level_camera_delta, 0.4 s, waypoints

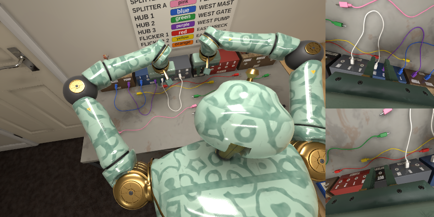R 136 586 543, -3 98 18, -99 -1 -10, 26. L -55 585 492, -3 98 17, -99 0 -16, 26. Base. Camera 692, -8 86 51, 100 9 0

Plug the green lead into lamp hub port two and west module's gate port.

R654506517499550500500 L581506488500452500500
